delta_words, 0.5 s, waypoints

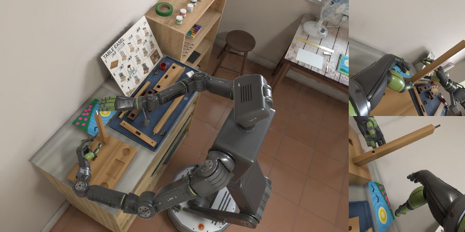R -220 1138 749, -76 61 22, -64 -64 -42, 96, tips 15 -12 123, 21 106 124, 4 106 125, -13 107 122, -28 104 102. L -265 1147 561, 56 8 83, 83 5 -56, 32, tips 15 -22 125, 23 -70 125, 6 -70 125, -9 -40 66, -22 -39 60. Base. Camera 1276, 8 84 54, 100 -10 0

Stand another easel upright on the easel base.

R right 12 up 6 away 14 tipnear 1 cw 1 tipright 1t500500500i500500500r500500500l500500500 L right 7 up 1 near 8 tipnear 4 tipleft 1 close 4t500496499i500500500m500500501r500500500l500500500 B500500500
